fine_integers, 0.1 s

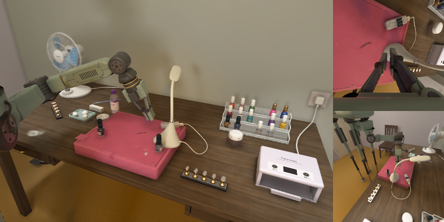R 678 -248 156, 19 -38 -91, 17 -90 41, 7. Camera -56 -601 593, 83 31 -45, 36 -93 2
67786,-24765,15615,27127,2870,2096,682

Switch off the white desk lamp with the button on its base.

68309,-24215,19004,27507,2884,2894,4319
